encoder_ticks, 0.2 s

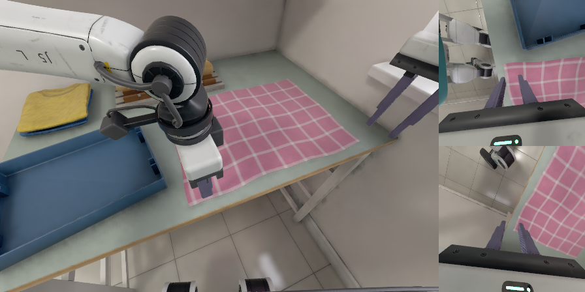R joints 136 67 -125 102 -72 93 -95, 426 -377 111, 2 2 -100, 81 59 3, 36. L joints 108 21 -96 118 -77 80 26, 334 25 49, 4 -4 -100, 94 34 3, 36. Torso joints 205. Base. Head -2 50. Camera 147 -3 390, 64 -2 -77, -4 -100 0
3592,2805,628,3211,1232,3104,967,36,3279,2289,956,3396,1168,2964,2342,36,205,0,0,2048,2023,2617

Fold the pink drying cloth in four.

3517,2772,631,3174,1215,3039,1053,36,3278,2289,956,3396,1167,2963,2342,36,206,0,0,2048,2023,2617
